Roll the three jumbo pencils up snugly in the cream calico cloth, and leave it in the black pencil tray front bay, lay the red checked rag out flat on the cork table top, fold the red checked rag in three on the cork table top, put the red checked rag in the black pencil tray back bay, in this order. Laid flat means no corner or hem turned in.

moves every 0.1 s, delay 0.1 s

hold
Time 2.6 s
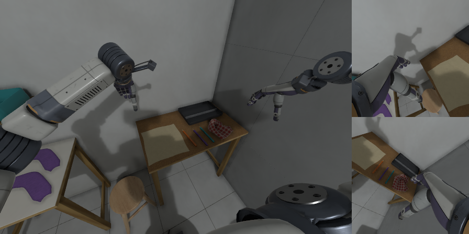C540 R592574349500600500459500591096t515488623i521606624m504606625r487607622l472604602e617503251 L454573363500600500540500408096t515512623i521394624m504394625r487393622l472396602e409555285

B505500500
B515500500
B524500500
hold
hold
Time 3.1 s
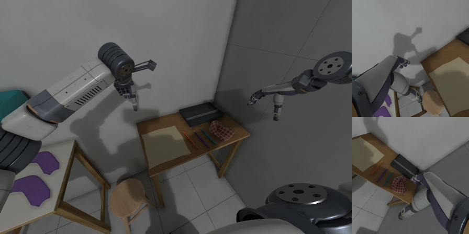C540 R592574349500600500459500591096t515488623i521606624m504606625r487607622l472604602e618503250 L454572363500600500540500408096t515512623i521394624m504394625r487393622l472396602e409555284

hold
hold
hold
hold
hold
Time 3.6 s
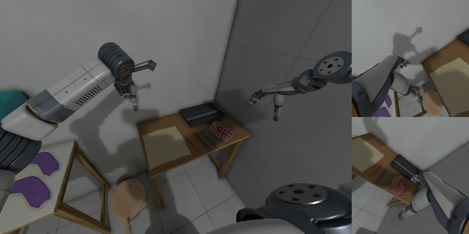C540 R592574349500600500459500591096t515488623i521606624m504606625r487607622l472604602e617503251 L454572363500600500540500408096t515512623i521394624m504394625r487393622l472396602e409554285

hold
hold
hold
hold
hold
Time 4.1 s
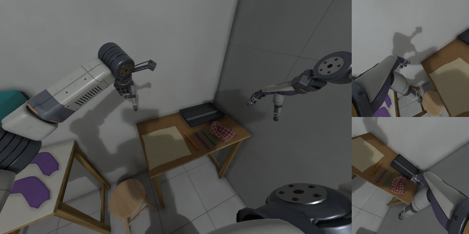C540 R592574349500600500459500591096t515488623i521606624m504606625r487607622l472604602e617503251 L454572363500600500540500408096t515512623i521394624m504394625r487393622l472396602e409555285

R500503500 L500503500
R500509499e500509500 L500509499e500509500
R500518500e500518500 L500518500e500518500
R500525501e500524500 L500525501e500525500
R500527501e500524501 L500527501e500526500
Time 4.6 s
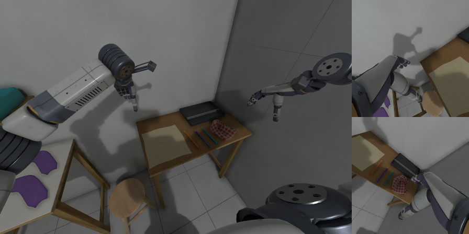C540 R592575349500600500459500591096t515488623i521606624m504606625r487607622l472604602e617502251 L454573363500600500540500408096t515512623i521394624m504394625r487393622l472396602e409554285

R500528500e500524501 L500528500e499526500
R500524499e500523500 L500524499e500524500
R500523499e500523500 L500522499e500523500
R500521500e500522499 L500521500e500521500
R500519500e500522499 L500519500e501520500
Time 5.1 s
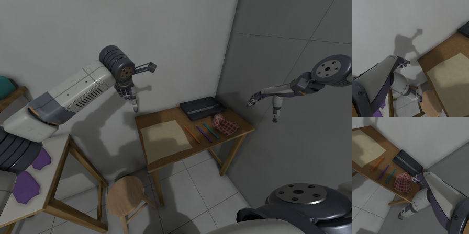C540 R592576349500600500459500591096t515488623i521606624m504606625r487607622l472604602e617502251 L454574363500600500540500408096t515512623i521394624m504394625r487393622l472396602e409555285

R500512501e500519498 L500513501e501515501
hold
hold
L500499499
hold
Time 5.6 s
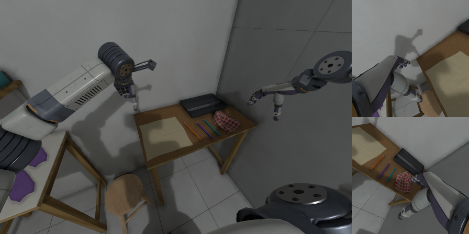C540 R592574349500600500459500591096t515488623i521606624m504606625r487607622l472604602e617503251 L454572363500600500540500408096t515512623i521394624m504394625r487393622l472396602e409554285

hold
hold
Ri499500500m500496500
Ri497500500m500476497r500484501l500495502
Ri496500500m501449480r500456492l502471507
Ri495500500m502445456r502438465l506442491
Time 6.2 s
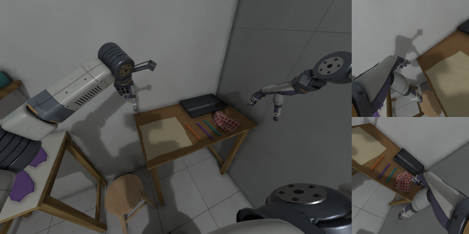C540 R592574349500600500459500591095t515488623i519606624m504590624r487597623l472600604e617503251 L454573363500600500540500408096t515512623i521394624m504394625r487393622l472396602e409555285

Rm502466457r503453448l507442463
Rm501488474r502479458l505468455
Rm501498492l501493470
Rm500499495l500501487
Rr500500498
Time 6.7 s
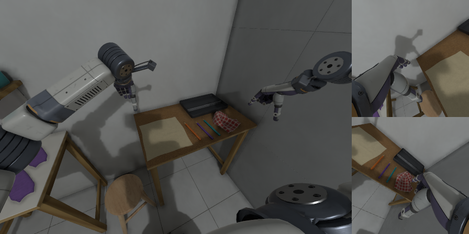C540 R592574349500600500459500591072t515488623i515605624m506544578r490539570l478539564e617503251 L454573363500600500540500408096t515512623i521394624m504394625r487393622l472396602e409555285

Rr500500498l500501497
Rr500500498l500500499
Rr500500498
R498500501501499501500
R496500503503498501500r500501499
R492500507505497502500e502503502
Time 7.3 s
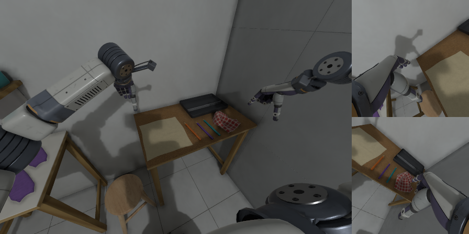C540 R592574350499600501459499591072t515488623i515605624m506543575r490539567l478539560e618504251 L454573363500600500540500408096t515512623i521394624m504394625r487393622l472396602e409555285

R489499510506497504500e503503504
R485498513508496505500e505506505
R483497515511495506500e508510505
R481496518514494506500e509512506
R479494520515495507500e510513507
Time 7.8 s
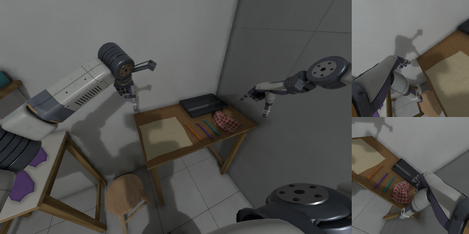C540 R585573356491598515453483586072t515488623i515605624m506543575r490540566l478539560e620506253 L454573363500600500540500408096t515512623i521394624m504394625r487393622l472396602e409555285

R478492521517496507500e510515508
R478490523519498507500e511518509
R480488524520500507500e512520511
R482487525520502506500e512521513
R486487525519504505500e512522514
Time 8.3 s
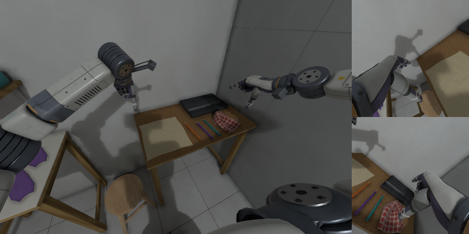C540 R574567369479587544453452574072t515488623i515605624m506543575r490540566l478539560e625514257 L454572363500600500540500408096t515512623i521394624m504394625r487393622l472396602e409555285

R489488524519507505500e511524515
R493490523517510504500e511526516
R498494521515513501500e510528518
R503499520511516499500e509529520
R507506519507519496500e507530523
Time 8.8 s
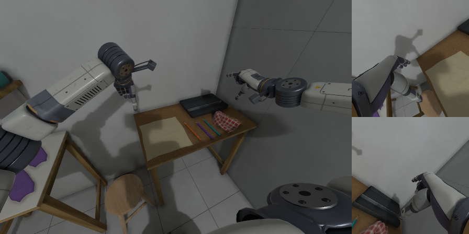C540 R570562382485569570467429563072t515488623i515605624m506543575r490540566l478539560e630526265 L454572363500600500540500408096t515512623i521394624m504394625r487393622l472396602e409554285

R512514517502521493500e505532526
R514522514496520490500e503531526
R515528512490518487500e500531528
R514534510485515485500e498532529
R512537508480511484500e495531530
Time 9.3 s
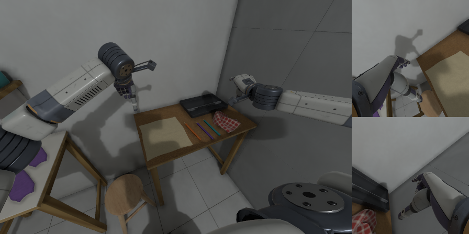C540 R578572389519572566479437575072t515488623i515605624m506543575r490540566l478539560e632541278 L454572363500600500540500408096t515512623i521394624m504394625r487393622l472396602e409554285

R508538506477506484500e493531530
R502538504474500485500
R496537502473495486500
R492536500472491488500
R487533498472486490500
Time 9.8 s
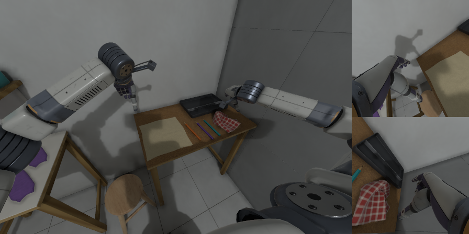C540 R580592390542585531470480593072t515488623i515605624m506543575r490540566l478539560e628556293 L454573363500600500540500408096t515512623i521394624m504394625r487393622l472396602e409555285

R481529497473482492500
R476526495474478494500
R472522493475475496500
R470519492477473499500
R468515491479470501500
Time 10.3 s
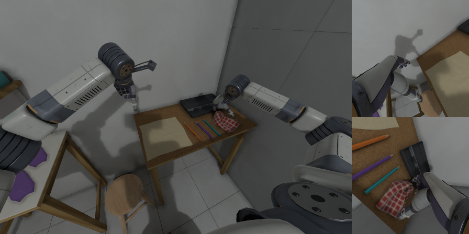C540 R569606386545589506439526575072t515488623i515605624m506543575r490540566l478539560e619567306 L454573363500600500540500408096t515512623i521394624m504394625r487393622l472396602e409555285

R467511490481469504500
R466507490484469506500e478516519
R466505490486469507500
R467503490488469508500
R468500490490470510500
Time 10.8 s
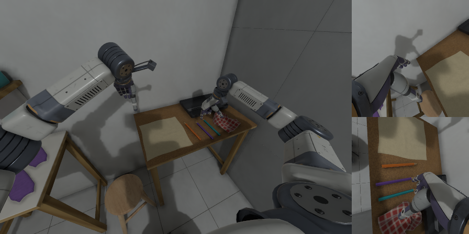C540 R552610381536593501409535522072t515488623i515605624m506543575r490540566l478539560e608575316 L454572363500600500540500408096t515512623i521394624m504394625r487393622l472396602e409554285

R470498490492473511500
R472497491493475511500
R474496492495476511500
R477495493496479511500
R480495493497482510500
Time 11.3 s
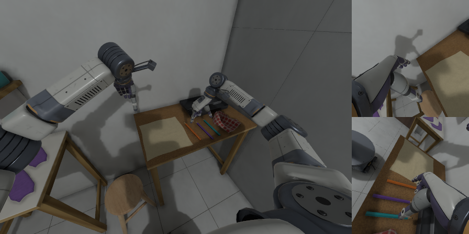C540 R536609376516599502405516475072t515488623i515605624m506543575r490540566l478539560e598580323 L454572363500600500540500408096t515512623i521394624m504394625r487393622l472396602e409554285

R483495494497484509500
R486496495498487508500
R489497497498490507500
R492498498499493505500
R495498498e498498502
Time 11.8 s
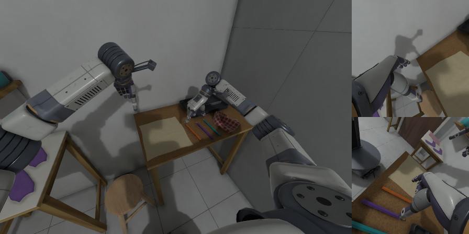C540 R528607374501600500412501452072t515488623i515605624m506543575r490540566l478539560e592582326 L454572363500600500540500408096t515512623i521394624m504394625r487393622l472396602e409554285

R498499499500498501500
hold
hold
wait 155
R500501500t500504501i500492501 L501503498t500496501i500504501m500505500r500505500l500503502
R500503500t500512501i500483498 L502507494500501500500t500489501i500512501m500512500r500512500l500509505
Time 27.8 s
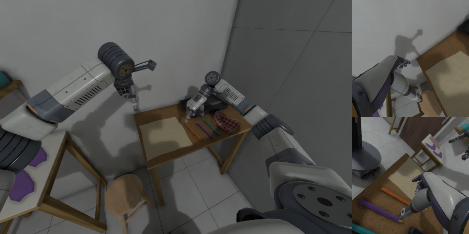C540 R527607373500600500414500450072t515488623i515605624m506543575r490540566l478539560e591581327 L454572363500600500540500408096t515512623i521394624m504394625r487393622l472396602e409554285

R500506500t500512501i500484496 L503513490i500514501m500512500r500512500
R499508500t500512499i500485487 L504518486500502500500t500487500i500511500m500512500r500512500l501509504
R499510500t500510493i501487485 L505521484500503500500t500488500i500511500m500512500r500512500l501510503
R499510500t500512486i501489489 L505522482500503500500t500487500i500511500m500512500r500512500l500510502
R500510500t500511484i501492495 L505522482500502500500t500487500i500511500m500512500r500512500l500513501
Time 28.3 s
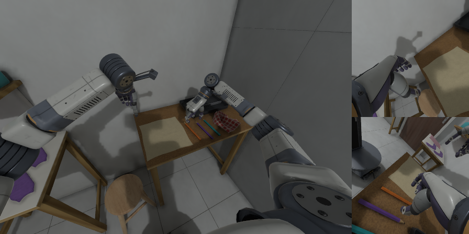C540 R527610373500600500414500450042t515505623i515580612m506543575r490540566l478539560e591583326 L456579358500600500538500407069t515495624i521412626m504411625r488411622l473408608e406560283

R500510500t501511488i501497499 L505523482499502500500t500495500i500501500m500501500r500505500l500505500
R500510500t500503499i501497499l501500499 L506523483499503500500t501482498i500508499m500504499r500505500l500505500
R499510500t500508500i502490497m500500497r500500498l501500498 L506522483500503500500t500501500i500501500m500501500
R499510500500501500500t500504499i500499500m500500499r500500499l501500500 L506522482500503500500t501487498i500510499m500507499r500502500e491512492
R499510500t501509495i501494498m500500498r500500498l500500499 L505522482500502500500t499505500i500500501m500503500
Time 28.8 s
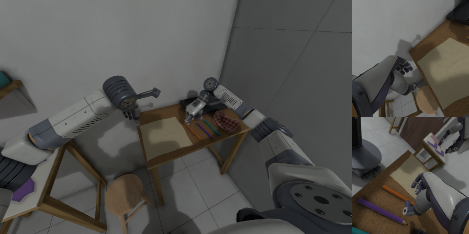C540 R527615373500600500414500450023t516518609i517570607m506543574r490540566l479539559e591585325 L458591349500600500533500406040t516478624i521424625m504421625r488423622l472421609e401568279

R500510500t500496498i499505501m500500501r500500501l500500501 L505523482499502500500t499503500i500499500
R500510500t500499500i499503501 L506522482500503500500t499507501
R500510500t500498501 L505523483500503500500
R499510500m500500501 L506522483500503500500
R499510500 L506522482
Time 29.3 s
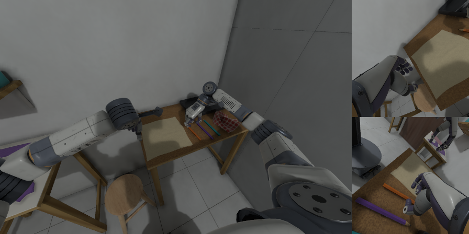C540 R527620373500600500413500450020t516522607i517571607m506543574r490540566l479539560e592587324 L461602339500600500529501404044t515483624i521424625m504424625r488423622l472421609e398575275

R500510500 L505522482499502500500
R500510500 L505522483499503500500
R499510500 L505521484500503500500
R499511500 L504517487e496507494
R500512500 L503511491500501499500
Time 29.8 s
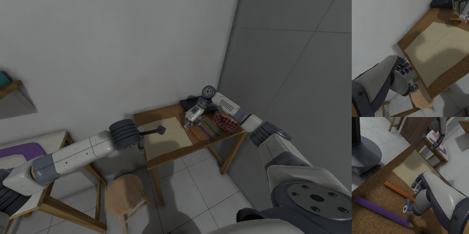C540 R526625373500600500413500450020t516522607i517571607m506543574r490540566l479539560e591588324 L464613331500600500525500403044t515483624i521423625m504424625r488423622l472421609e396582272

R500513500 L502506495
R500512500
R500510500
R500507500
hold
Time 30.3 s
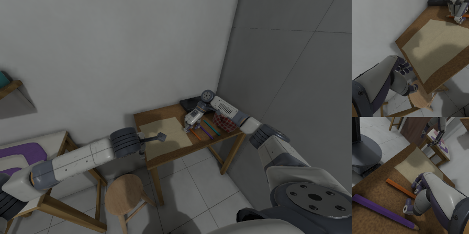C540 R526631373500600500413500450020t516522607i517571607m506543574r490540566l479539560e591591323 L465617328500600500524500403044t515483624i521423625m504424625r488423622l472421609e395583270

hold
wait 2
R500501500
hold
R500502500
R500502500
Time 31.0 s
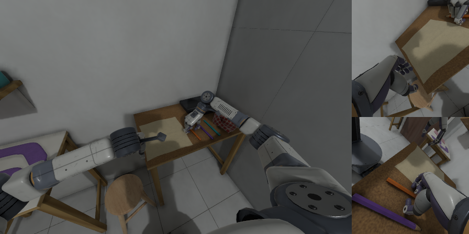C540 R526632373500600500413500450020t516522607i517571607m506543574r490540566l479539560e591591323 L465617328501600500524500403044t515483624i521423625m504424625r488423622l472421609e395583270

R500502500
R500502500
hold
hold
Ri500501501
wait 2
R500502500t501505500i501496501
hold
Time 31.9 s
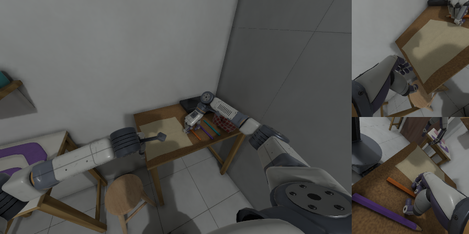C540 R526633373500600500413500450020t516522607i517571607m506543574r490540566l479539560e591591323 L465617328501600500524500403044t515483624i521423625m504424625r488423622l472421609e395583270

Ri501495500
Rt500502500i500495500
Ri500495500
Rt500497500i500496501
Ri500496501
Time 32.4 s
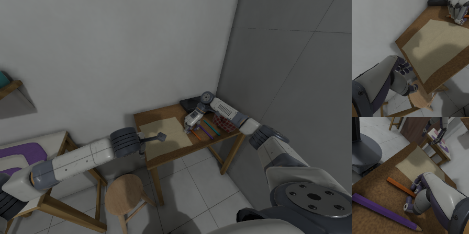C540 R526633373500600500413500450011t517527606i518564607m506543574r490540566l479539560e591591323 L465617328501600500524500403044t515483624i521423625m504424625r488423622l472421609e395583271

Ri501496500
Ri501495500
Ri501495500
R501501500
Ri500496501
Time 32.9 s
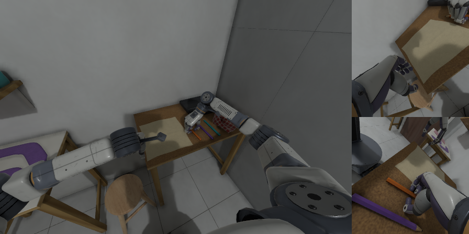C540 R526633373500600500413500450011t517524606i519557607m506543574r490540566l479539560e591591323 L465617328501600500524500403044t515483624i521423625m504424625r488423622l472421609e395583270

Ri500496501
Ri500496500
Rt500501500i500499500
Rt500504499i500498498m500500498r500500498l500500499
Rt500505499i500497499m500500497r500500497l501500497
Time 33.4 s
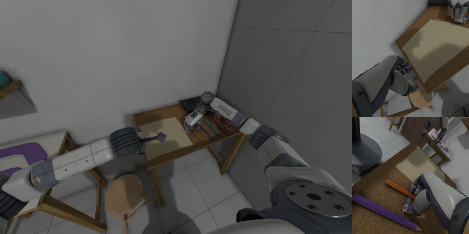C540 R526633373500600500413500450009t517525606i519553607m506543574r490540566l479539560e591591323 L465617328501600500524500403044t515483624i521423625m504424625r488423622l472421609e395583270

Rt500504499i500497499m500500497r500500497
Rt500503499m500500497r500500497l501500497
Rt500503499i500496499m500500497r500500497l500500497
Ri501496499m500500497r500500497
Rm500500497r500500497l500501498
